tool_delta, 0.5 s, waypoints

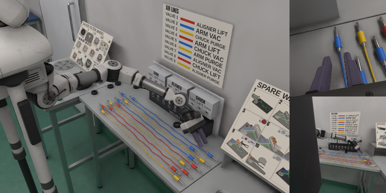R 262 875 931, 44 71 -55, -78 0 -63, 23. Camera 917, 0 55 83, 100 1 0

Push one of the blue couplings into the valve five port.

R524503540500500501497
